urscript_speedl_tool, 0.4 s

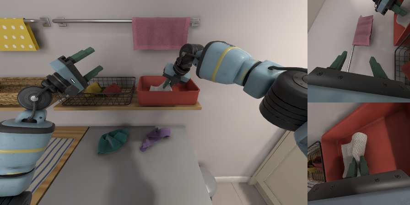R 65 235 568, -37 81 45, 91 41 1, 10. L -216 85 455, 61 -38 69, 1 88 48, 69. Base. Head 0 30. Camera 612, 0 50 87, 100 0 0

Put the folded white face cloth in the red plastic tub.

speedl(in_tool([-0.003, 0.022, 0.006, -0.10, 0.00, -0.05]), a=5) # right
rq_move(242) # right
speedl(in_tool([0.000, 0.000, 0.000, 0.00, 0.00, 0.00]), a=5) # left
rq_move(96) # left
set_base([0.000, 0.000, 0.000])
set_head([0.00, 0.00])
